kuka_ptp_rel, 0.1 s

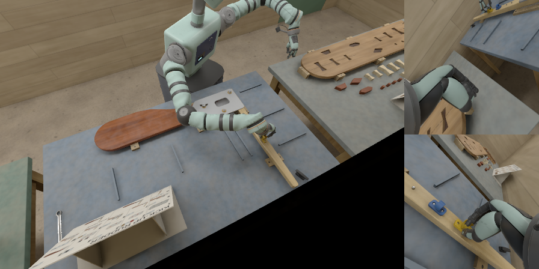R joints 69 56 -39 73 116 -83 -9, 630 -235 64, 1 0 -100, 55 84 1, 11, tips 12 25 104, 17 39 100, 3 58 106. L joints 57 93 -40 112 117 -63 13, 502 310 113, 0 0 -100, -78 62 0, 0, tips 17 -37 68, 14 -40 105, 5 -36 62. Torso joints 191. Base. Camera 679 -773 845, -32 41 -85, 81 59 -3

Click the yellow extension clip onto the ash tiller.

R: PTP_REL {A1 -0.10, A2 -0.10, A3 -0.02, A4 -0.06, A5 -0.12, A6 0.14, A7 -0.11}
R: GRIP(20.5)
R: SET_thumb({thumb_x -0.1, thumb_y -4.5, thumb_z 0.0})
R: SET_index({index_x 0.0, index_y 6.9, index_z 1.8})
R: SET_middle({middle_x 0.0, middle_y 2.3, middle_z 0.0})
L: PTP_REL {A1 0.04, A2 -0.05, A3 -0.02, A4 -0.03, A5 -0.02, A6 -0.04, A7 0.03}
L: GRIP(0.6)
